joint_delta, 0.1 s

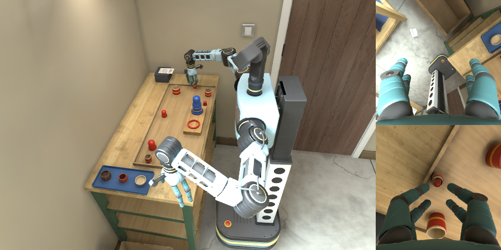R joints 70 78 -82 56 -86 78 39, 412 -644 67, 0 0 -100, -46 89 0, 32, tips 18 -24 131, 19 24 131, -19 23 131, -19 -23 131. L joints 121 89 -93 109 -79 116 -25, 363 430 310, 0 0 -100, 67 -74 0, 112, tips 19 66 131, 19 -66 131, -19 -66 131, -19 66 131. Torso joints 707. Base. Camera 203 957 1139, 12 -72 -68, -99 -10 -7

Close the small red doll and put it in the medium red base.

R507578506660488512648499t500500500i500500500m500500500r500500500 L500501500501500500500500 B500500500
